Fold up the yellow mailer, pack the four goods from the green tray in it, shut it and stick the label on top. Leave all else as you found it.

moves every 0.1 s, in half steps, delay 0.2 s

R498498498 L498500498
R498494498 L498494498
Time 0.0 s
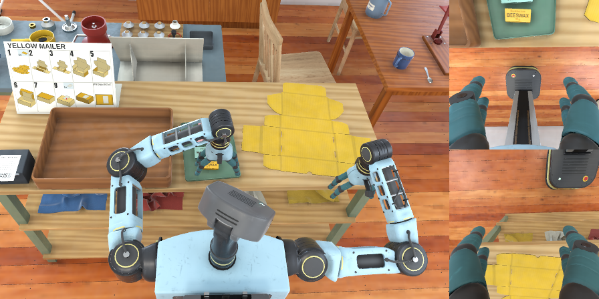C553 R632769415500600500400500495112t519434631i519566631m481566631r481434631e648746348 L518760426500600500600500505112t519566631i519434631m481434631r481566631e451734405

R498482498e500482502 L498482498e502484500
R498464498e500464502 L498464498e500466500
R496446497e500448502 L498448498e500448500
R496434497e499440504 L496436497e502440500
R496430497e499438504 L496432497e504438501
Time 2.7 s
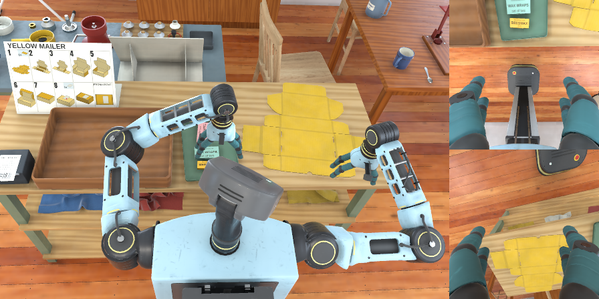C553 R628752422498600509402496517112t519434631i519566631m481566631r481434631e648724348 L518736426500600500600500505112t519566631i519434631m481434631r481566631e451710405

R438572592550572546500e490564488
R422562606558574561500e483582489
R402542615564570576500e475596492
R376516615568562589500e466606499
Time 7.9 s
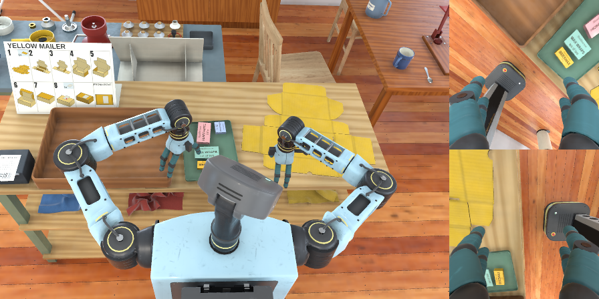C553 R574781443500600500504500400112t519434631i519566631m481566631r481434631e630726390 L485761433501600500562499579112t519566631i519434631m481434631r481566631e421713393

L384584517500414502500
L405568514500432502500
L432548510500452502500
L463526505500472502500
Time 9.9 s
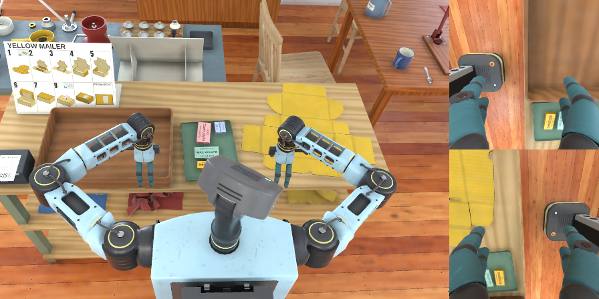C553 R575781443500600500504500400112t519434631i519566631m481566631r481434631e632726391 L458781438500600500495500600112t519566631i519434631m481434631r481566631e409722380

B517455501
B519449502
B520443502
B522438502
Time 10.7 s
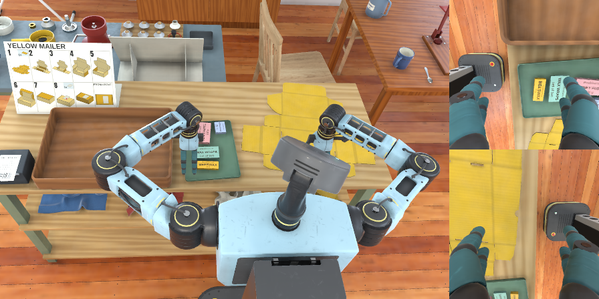C553 R614781460500600500505500400112t519434631i519566631m481566631r481434631e670726408 L496781454500600500495500600112t519566631i519434631m481434631r481566631e447722396

L501498496 B524432503
B523434502
B522437502
B521442502
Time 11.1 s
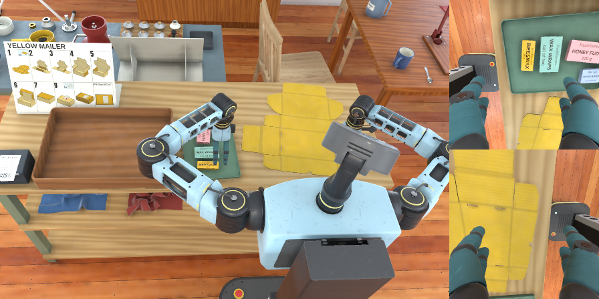C553 R641781473500600500506500400112t519434631i519566631m481566631r481434631e698726421 L524781465500600500494500600112t519566631i519434631m481434631r481566631e474722407

B519448502
B517455501
B514461501
B511469501
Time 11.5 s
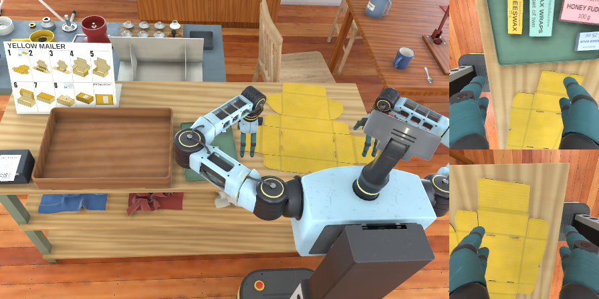C553 R665781483500600500506500400112t519434631i519566631m481566631r481434631e721726432 L547781475500600500493500600112t519566631i519434631m481434631r481566631e498722416

B508478501
B505487500
hold
hold
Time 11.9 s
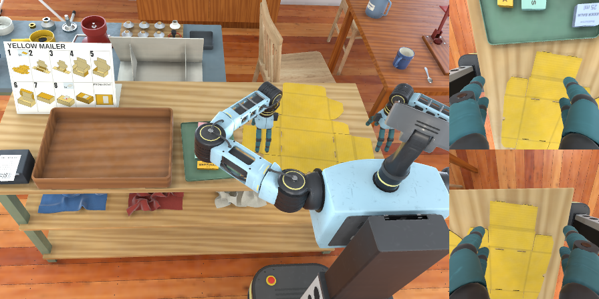C553 R677781489500600500507500400112t519434631i519566631m481566631r481434631e734726438 L560781481500600500493500600112t519566631i519434631m481434631r481566631e511722422

hold
hold
hold
R501520510498504500500 L500518524498504500500
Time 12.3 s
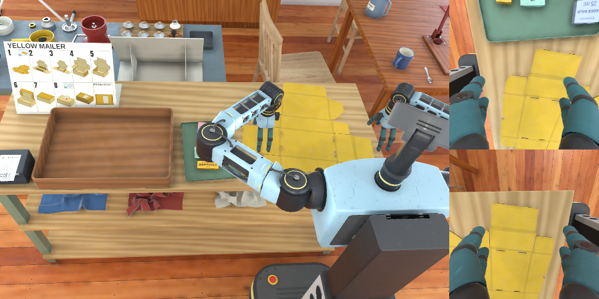C553 R678781490500600500507500400112t519434631i519566631m481566631r481434631e735726438 L561781481500600500493500600112t519566631i519434631m481434631r481566631e512722422

R498540524498506500500 L498540552498506500500
R494564540496510499500 L494566584496510499500
R495580550496512499500 L493580604496512501500
R494588554496514501500 L493588614496516501500
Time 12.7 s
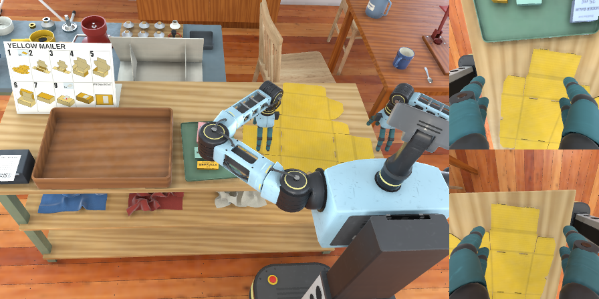C553 R678784491500600499505499400112t519434631i519566631m481566631r481434631e734727439 L561783485500600499495501600112t519566631i519434631m481434631r481566631e514723425

R494592552496514501500 L494590612498516502500
R496590540498512500500 L495592590500512502500
R496588526500508500500 L495588560502508502500
R497572510 L498574528
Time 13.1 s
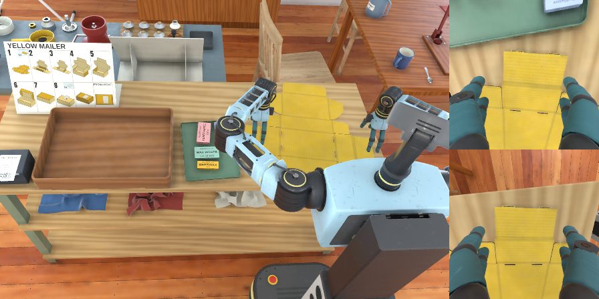C553 R677798500500600495497495400112t519434631i519566631m481566631r481434631e726732445 L559798504500600494503506600112t519566631i519434631m481434631r481566631e528729438

R499554496502502500500 L497554506504502501500
R498532486 L498532490
R499516480 L497516477
R500506470 L501506464
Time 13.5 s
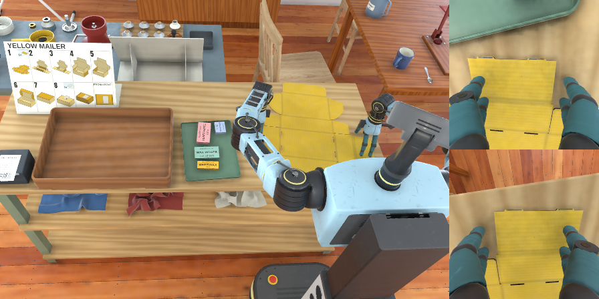C553 R676810504499600494494494400112t519434631i519566631m481566631r481434631e721738447 L559810511500600493506507600112t519566631i519434631m481434631r481566631e540736443

R504504460500498500500 L503504450500498500500
R507504451498496500500r500503501 L506502432500494500500
R508504443498492500500t500503501 L506502418498492500500t500498501r500497501
R509502439496492499500r500504502 L508500408498492500500
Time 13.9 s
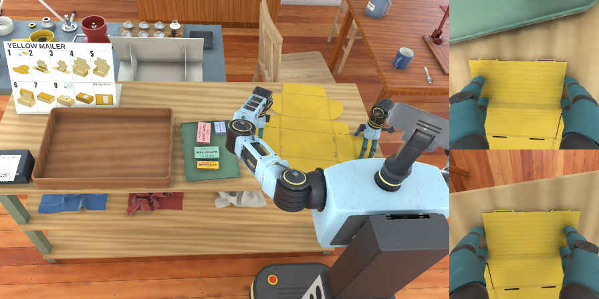C553 R676813500499600496494496400112t519432630i519566631m481566631r481432630e724738445 L559813507499600495506505600112t519567631i519434631m481434631r481568630e534736440

R509502437496492499500t500504502r500505502 L508500406496492499500
R511502437496492499500 L508500406496492499500t500498501r500496502
R511502437496492501500r500505502 L508502406496492499500
R511502437496492501500r500505502 L510502406496494499500e461492460
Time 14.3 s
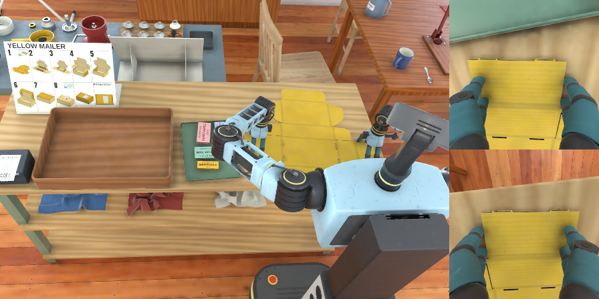C553 R677813491500600496498496400112t519433631i519566631m481566631r481432630e730738440 L560813493499600497502503600112t519567631i519434631m481434631r481567630e523735432

R511504437496492501500t500503501r500505502 L510502406496494499500e463488460
R509504437496494499500t500504501r500505502 L509502408496492499500t500498500
R509504441496494499500 L509502412496492499500
R508502447496494499500 L508502420496494499500r500496501
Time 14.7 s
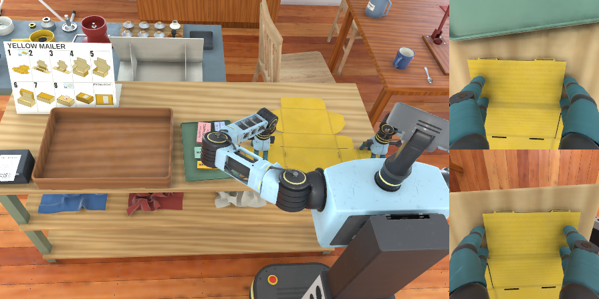C553 R679813481500600497503497400112t519433631i519566631m481566631r481433631e736737435 L562813478500600497498503600112t519566631i519434631m481434631r481567631e515733424

R507502454496494499500 L508502432496496499500
R505504464 L505502450496496499500
R504502474 L503500466
R502496488496498499500t500501501 L500494484t500500501
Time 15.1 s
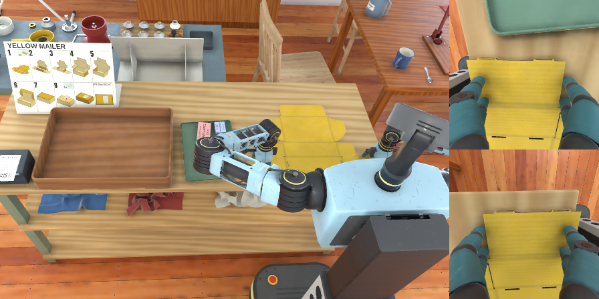C553 R680813472500600497506497400112t519435631i519566631m481566631r481434631e740736430 L563813464500600496494504600112t519565631i519434631m481434631r481566631e510732417

R502486498 L501484496
R500462502e501480506 L500460502r500498501
R500436502r500502501e506474501 L500436502r500501500
R500418498t500499499r500498499e508470497 L500420498t500501499r500502499
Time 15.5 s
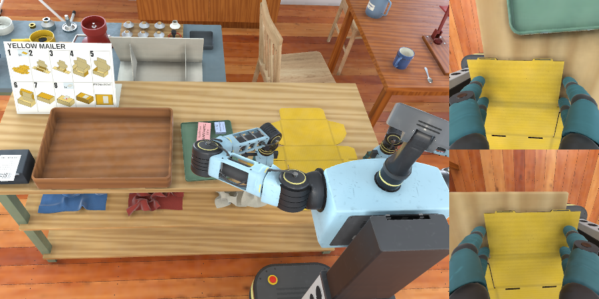C553 R681812469500600496508496400112t519435632i519566631m481566631r481435632e741735429 L564812460500600495493505600112t519565632i519434631m481434631r481564632e509732415

R501418496t500498499r500497499 L500418498r500502499
R500442498 L501442496
R500470500r500498499 Lr500501500
L500492500
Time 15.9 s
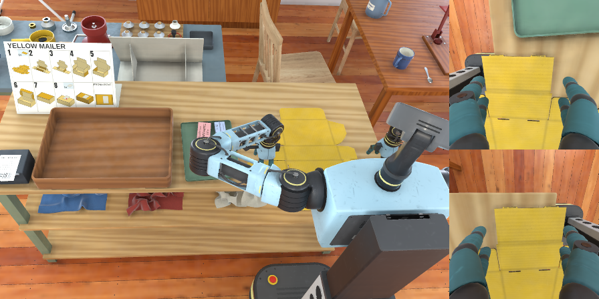C553 R681802470500600495508495400112t519436632i519566631m481566631r481437632e742731429 L564802461500600495492505600112t519566631i519434631m481434631r481565631e507728414

L500498500
hold
hold
hold
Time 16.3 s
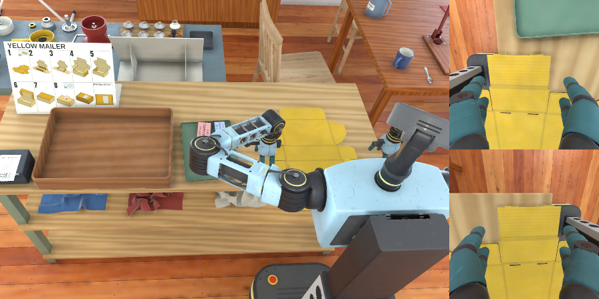C553 R681797470500600495508495400112t519434631i519566631m481566631r481434631e742730429 L564797461500600495493505600112t519566631i519434631m481434631r481566631e507727414

hold
R502500498
hold
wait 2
B499500500
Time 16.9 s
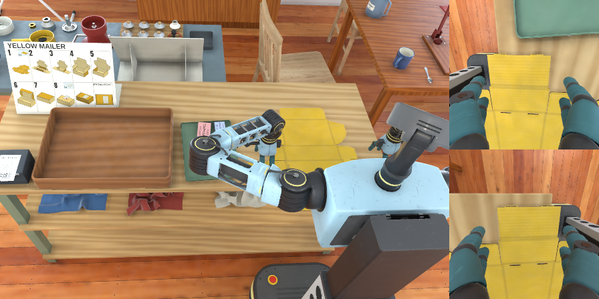C553 R681797470500600495508495400112t519434631i519566631m481566631r481434631e742730428 L564797461500600495493505600112t519566631i519434631m481434631r481566631e507727414

B490499501
B475498502
B461497504
B456497504
B461497504
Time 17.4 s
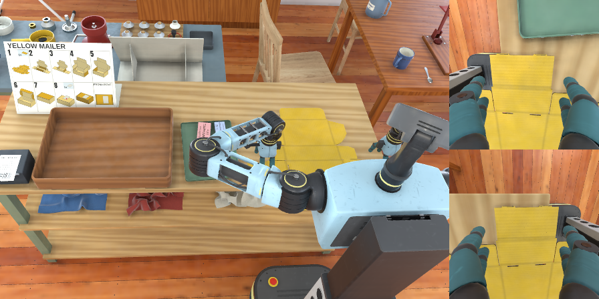C553 R681797467501600494508494401112t519434631i519566631m481566631r481434631e743730424 L564797458500600494492506600112t519566631i519434631m481434631r481566631e508727409

B475498502
hold
hold
hold
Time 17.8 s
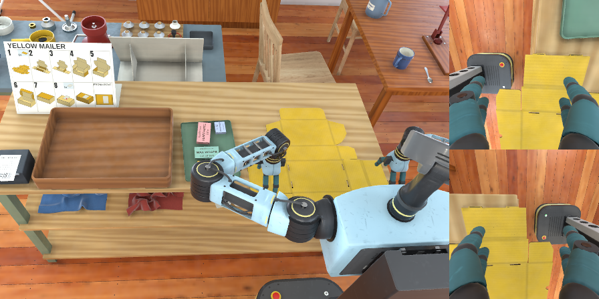C553 R683796449500600496509496401112t519434631i519566631m481566631r481434631e745730410 L566796439500600496491504600112t519566631i519434631m481434631r481566631e510727393

hold
hold
hold
hold
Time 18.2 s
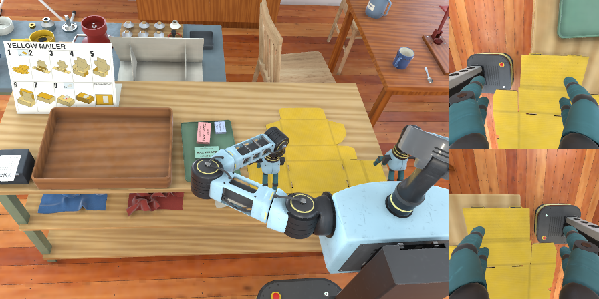C553 R683797452501600494509494401112t519434631i519566631m481566631r481434631e745730410 L565797441500600494491506599112t519566631i519434631m481434631r481566631e510727393

hold
hold
hold
hold
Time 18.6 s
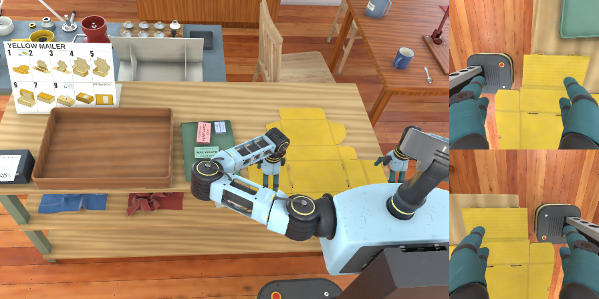C553 R683797451500600495509495401112t519434631i519566631m481566631r481434631e745730410 L566797441500600495491505599112t519566631i519434631m481434631r481566631e510727393

R496500512t500512500i500488500m500488500r500512500 L508502511t500488500i500512500m500512500r500488500
R491500531 L518506529
R485502560t500511500i500489500m500489500r500511500 L532512555t500488500i500511500m500511500r500489500
R480502582t500509499i500490499m500490499r500510499 L544516573500496500500t500494499i500510499m500510499r500490499
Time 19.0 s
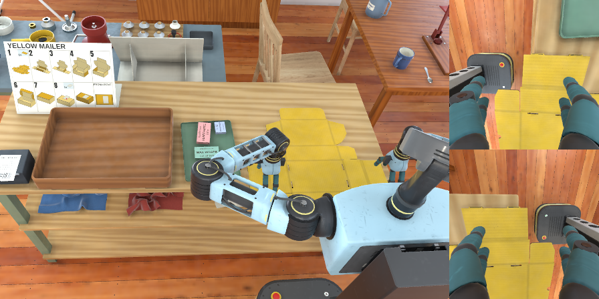C553 R683797451500600495509495401112t519436632i519564631m481564631r481436631e744730411 L566797441500600495491505599112t519564631i519436631m481436631r481564632e510727393

R476502594497506504500t500507500i500489501m500489501r500511501 L560518570502480500500t500495500i500504500m500504500r500497500
R476498594493514507500t500503500i500497500m500497500r500503500 L575518554504460501500t500496500i500504500m500504500r500497500
R476492581484534516500t500508500i500488500m500488500r500512500 L592516524504432503500t500496500i500504500m500504500r500497500
R478486567472556526500t500518499i500474498m500474498r500526498 L604514497506408503500t500491501i500514501m500514501r500486501
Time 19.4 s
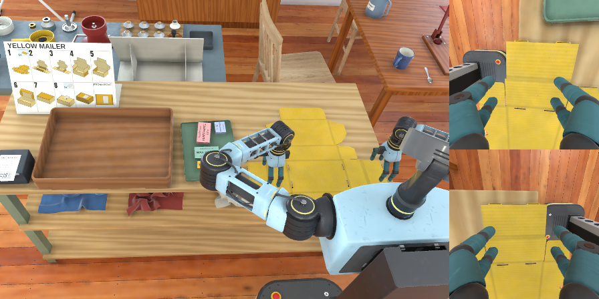C553 R680797464500600494508494401083t519451631i519550631m481550631r481450631e738731418 L572799452500600494488506599085t519551631i519449631m481449631r481551631e517730404

R480484556462574535500t500504500i500494500m500494500r500506500 L610514480506394503500t500497500i500503500m500503500r500497500
R481482548456584540500t500493499i500508499m500508499r500491499 L613514474506388503500t500501500i500498500m500498500r500501500e560524543
R481480544453590542500t500488500i500516500m500516500r500484500 L611516474504386503500r500505499e569528542
R482480542451592543500 L609518476504388503500t500503500e571528539
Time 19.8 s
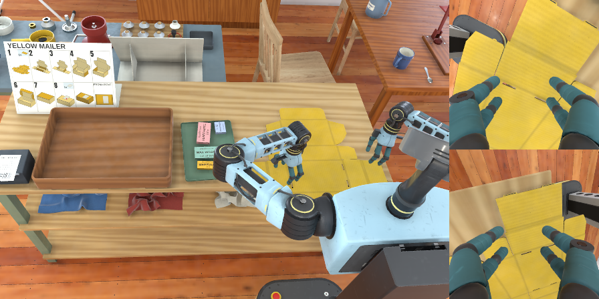C553 R675796476484597481483478404053t519463631i519532631m481532631r481468631e730734425 L589802454501600497444503583070t519544631i519457632m481457632r481543632e527734413

R482480542451592543500t500498500 L592526477504404501500
R482482540451590543500 L571536482504426501500
R480482538451588541500 L540544488502456498500
R481484536454584540500 L517546492
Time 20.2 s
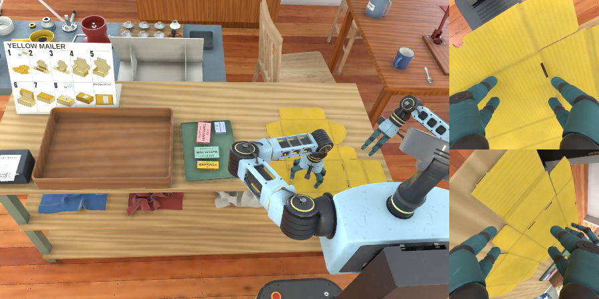C553 R671792484448581472448444435079t519452631i519547631m481547631r481453631e726738427 L608806450500600499405500532080t519548631i519452632m481452632r481548631e539739420

R484486528463570533500 L503534496500494498500
R487488520472552524500 L500522498
R493492509485532516500 L498512498
R497498506493514507500
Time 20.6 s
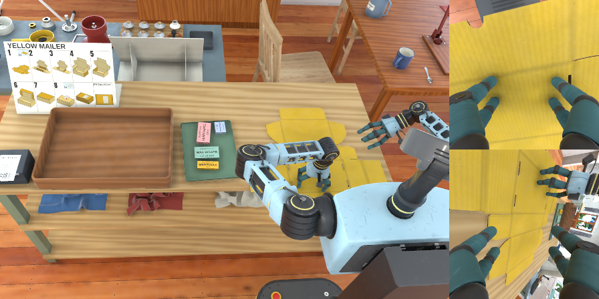C553 R668789491421559486443420483080t519452631i519548631m481548631r481452631e727742425 L613813449500600500401500513080t519548631i519452631m481452631r481549631e543743421

R498500502 Lt500499500r500499500
R498500500500500500500
Lm500499499r500498500
Li500499499
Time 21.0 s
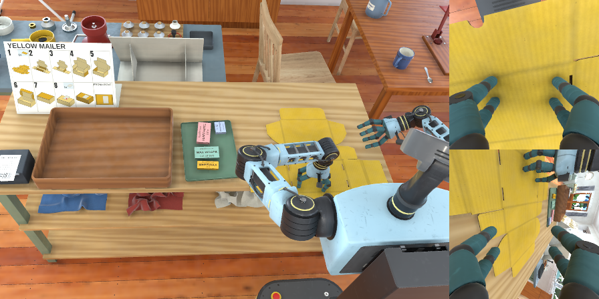C553 R667788493415553493447415496080t519452631i519548631m481548631r481452631e728744423 L613813449500600500401500513080t519549631i519452631m481452631r481549631e543743421

R498502498 L498512498502500500500
R498514498 L496512497508500501500t500498501r500498501
R496528497 L497512495516500500500m500500501
R496544497 L497510493524500502500i500499501
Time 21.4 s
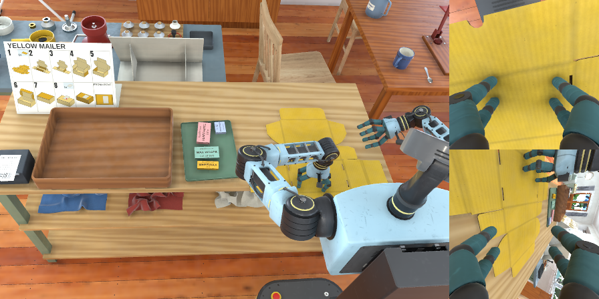C553 R667788493415553493447415496080t519452631i519548631m481548631r481452631e728744423 L613813449500600500401500513080t519549631i519452631m481452631r481549631e544743421

R496554499 L497512493530500500500r500498501
R496554499 L499512494532500501500
R492548499 L499512494530500502500t500498500
R484532500 L499512496520500501500r500498500
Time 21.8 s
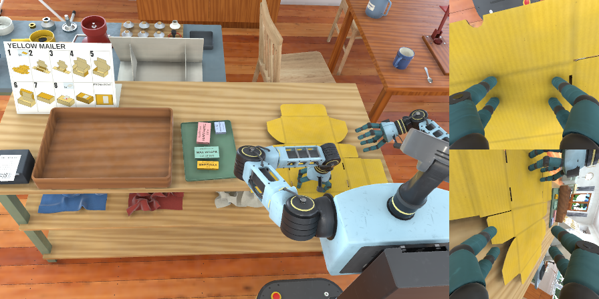C553 R667794492415553493447415496080t519452631i519548631m481548631r481452631e726746423 L613813448499599512401497513080t519549631i519452631m481452631r481548631e542743420

R472518498 Lt500497500i500499501
R464508499
R460502496
R468498497 Lm500501500
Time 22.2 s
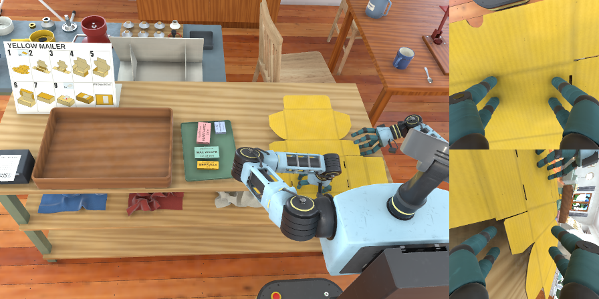C553 R664801492415553493447415496080t519452631i519548631m481548631r481452631e723749424 L613812448498597526401495512080t519548631i519452631m481452631r481548631e541744419

R480496497 L498512502
R492494499 L497512504492500501500r500499500
R496494499 L497512504484500500500
R498494500 L497512506476500498500e509494507
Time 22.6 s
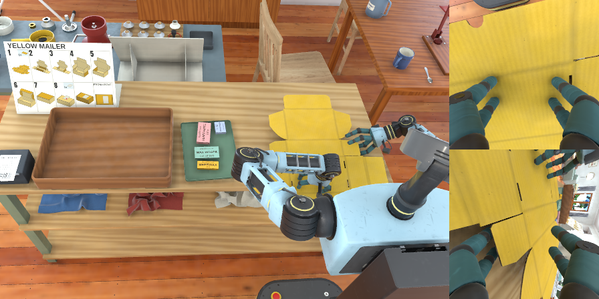C553 R659801492416553493447415496080t519452631i519548631m481548631r481452631e722750424 L613812448498597526401495512080t519548631i519452631m481452631r481548631e541744419

R498494500 L497512506470500500500t500498501e513496508
R494492499 L497512506470500498500
R486490498 L497512506472500498500
R472486498 L498512502480500497500
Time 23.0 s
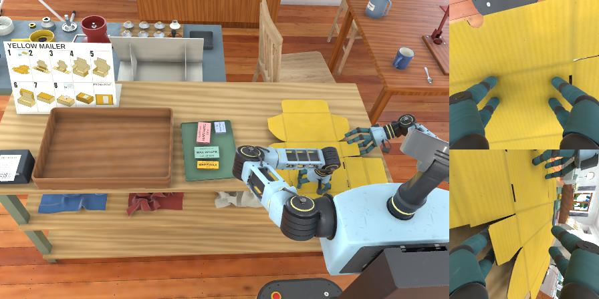C553 R658800492415553493447415496080t519452631i519548631m481548631r481452631e722749424 L613812448499599514401497513080t519548631i519452631m481452631r481548631e542743420

R458482496 L498512500490500499500
R444480496
R438482493 Lm500501500
R434488492r500501500 Lt500497500
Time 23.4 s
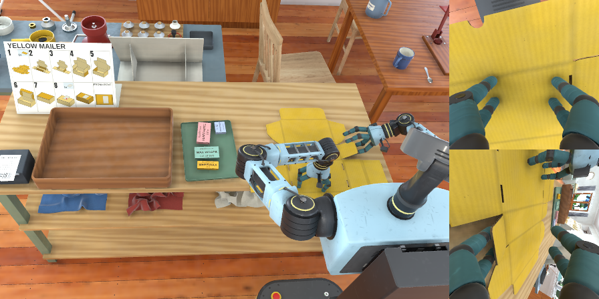C553 R655798492415553493447415496081t519451631i519548631m481548631r481451631e722749424 L613813449500600500401500513080t519548631i519452631m481452631r481548631e544743421

R434496492t500501501
R434508494r500502500
R442518495t500502501 Li500499500r500499501
R452524495t500501500i500499500m500499500 Lm500501500
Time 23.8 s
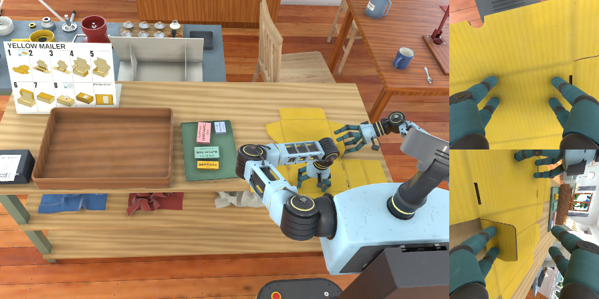C553 R644796491416553493447415496081t519451631i519548631m481548631r481451631e720749426 L613813449500600500401500513080t519548631i519452631m481452631r481548631e544743421

R464526497t500504500i500493500m500493500r500507500 Lr500499501
R476520496t500507500i500487500m500487500r500512500 Li500499500m500499500
R486512498t500499500i500501500m500501500r500498500
Rr500495500
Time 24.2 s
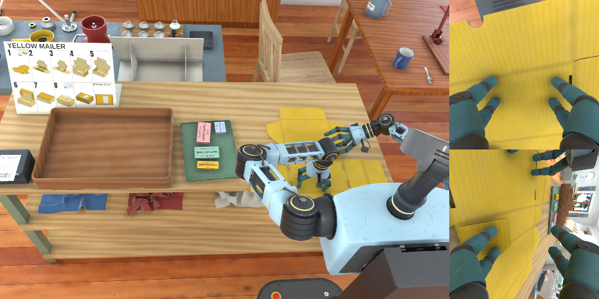C553 R635800490416553493447415496078t519453632i519547631m481547631r481453631e715751427 L613813449500600500401500513080t519548631i519452631m481452631r481548631e544743421

R498502500t500494499
R500502500t500495499
R502498498t500496499
R512482500r500498500
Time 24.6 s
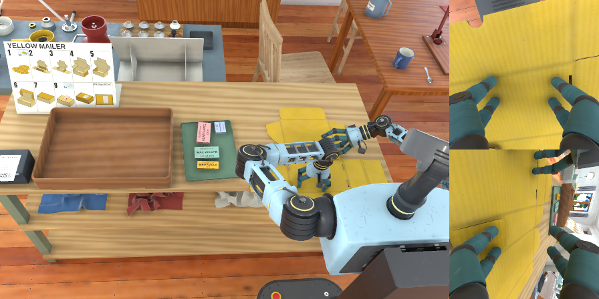C553 R634801490415553493447415496076t519454632i519546632m481546632r481454631e713752428 L613813449500600500401500513080t519548631i519452631m481452631r481548631e544743421

R522462499
R532456501t500498500r500499500
R540462500
R561470495t500501500
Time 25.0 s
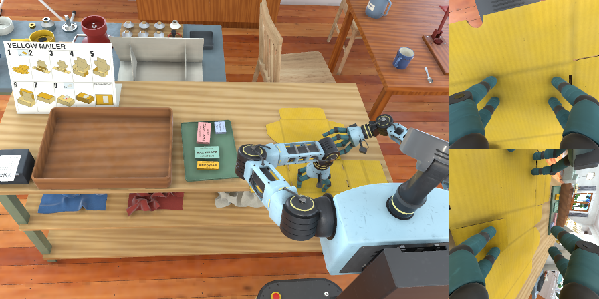C553 R635800490415553493447415496080t519451631i519547631m481547631r481452631e715751427 L613813449500600500401500513080t519548631i519452631m481452631r481548631e544743421

R583474486
R591482457
R588490426
R573500389t500501501 Lr500500501
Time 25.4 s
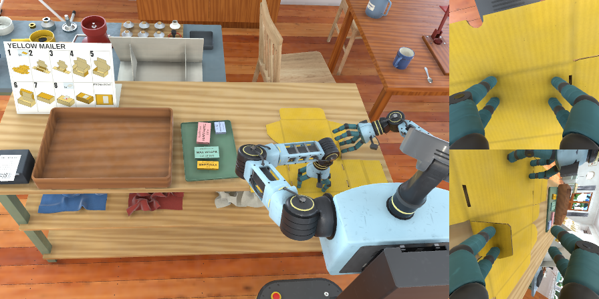C553 R645793489416553494447415496081t519450631i519547631m481547631r481452631e723747425 L613813449500600500401500513080t519548631i519452631m481452631r481548631e544743421

R561508363 Lr500500501
R551512348 Lr500500501
R547512343 Lr500499500
R547510345 Lr500499500
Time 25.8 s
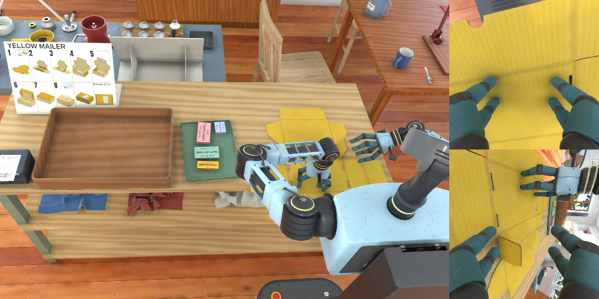C553 R659792474416553495447415496080t519451631i519547631m481547631r481452631e740744411 L613813449500600500401500513079t519548631i519452631m481452631r481548631e544743421

R544510351 Lt500499501
R537508376
R526506409 Lr500499500
R514504447
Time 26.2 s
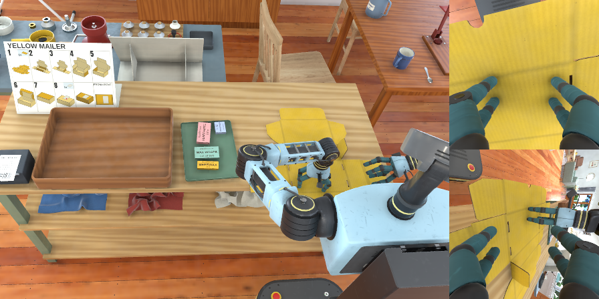C553 R667794448416553495447415496080t519452632i519547631m481547631r481452631e753734392 L613813449500600500401500513079t519547631i519452631m481452631r481548631e544743421

hold
Lt501499500
R498500498
Li500498500
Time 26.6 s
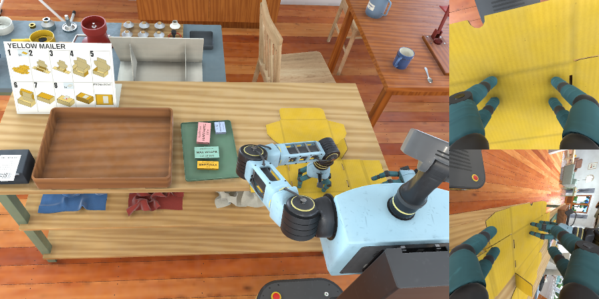C553 R671795436415553494447415496080t519452632i519547631m481547631r481452631e755727386 L613813449500600500401500513079t518547632i519452631m481452631r481548631e544743421

Lm500500501
hold
R498500500 Lt501500500
hold
Li500498500
R498500500
hold
Lt500500501m500500499r500499500
hold
R496514499
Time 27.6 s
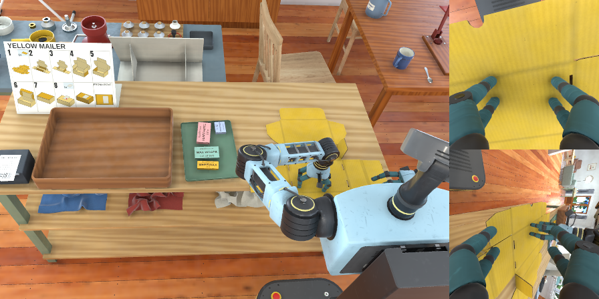C553 R671795436415553493447415496080t519452632i519547631m481547631r481452631e755727386 L613813449500600500401500513080t519548631i519451631m481452631r481548631e544743421

R494540499
R494564499
R494574497 Lm500500501
R486564498
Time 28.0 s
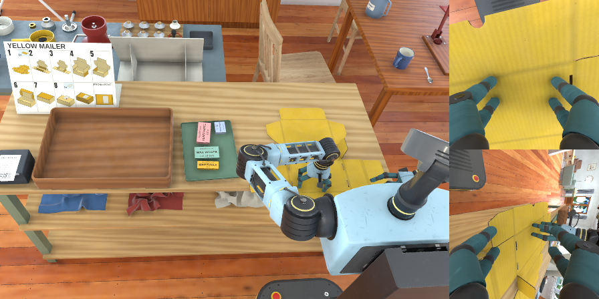C553 R671799436415553493447415495080t519452632i519547631m481547631r481452631e755729386 L614813449499600500401499513080t519548631i519452631m481452630r481548631e544743421

R474542496 Lt500501499
R464520497 Li500499500
R458504496
R464490497
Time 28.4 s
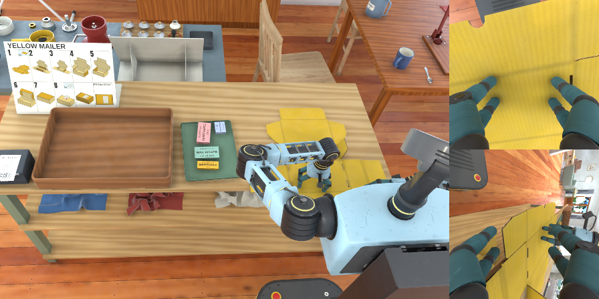C553 R668809436415552493448415496080t519452632i519547631m481547631r481452631e753736389 L614813449500600500401500513080t519548631i519451631m481452631r481548631e544743421

R476476498 Lr500500501
R488466498
R494460499 Lt500501501
R492460499
